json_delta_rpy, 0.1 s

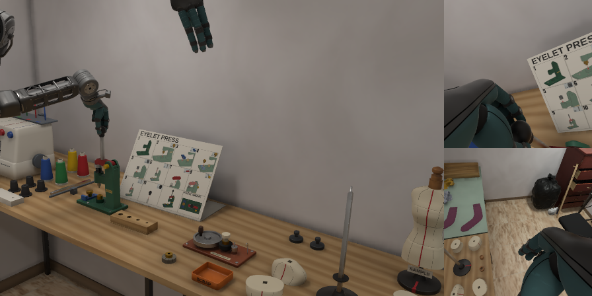R 578 12 726, 25 40 -88, 28 -90 -33, 96, tips 15 -12 123, 21 106 124, 4 106 125, -13 107 122. L 235 719 316, -1 -1 -100, -17 -98 2, 25, tips 16 -26 124, 24 -67 125, 6 -66 125, -10 -40 63. Base. Camera 543 -1082 784, 8 96 -28, 100 -8 3

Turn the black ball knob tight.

{"left": {"rotation": {"roll": 0.2, "pitch": 0.0, "yaw": -11.3}, "grip": 0.10, "thumb": {"thumb_x": 0.2, "thumb_y": -1.2, "thumb_z": -0.1}, "middle": {"middle_x": 0.0, "middle_y": 1.2, "middle_z": -0.1}}}
